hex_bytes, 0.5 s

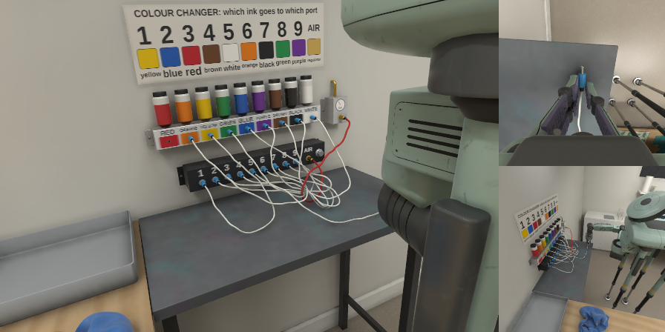R 422 386 754, 11 99 6, 44 0 -90, 12. Base. Camera 416, -3 33 94, 100 8 0

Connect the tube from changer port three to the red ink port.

87477C2A78598045B7FFF800800800
